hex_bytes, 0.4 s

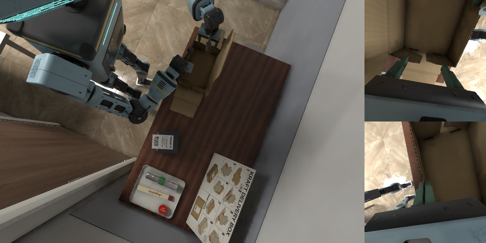R 19 1063 421, 15 92 37, 93 0 -37, 3. L 145 1038 535, -1 100 -4, -93 1 38, 85. Base. Camera 1127, 0 100 9, 100 0 0

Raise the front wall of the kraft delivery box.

800800800800800800FCF85082E86880D7FD8023AB800800800
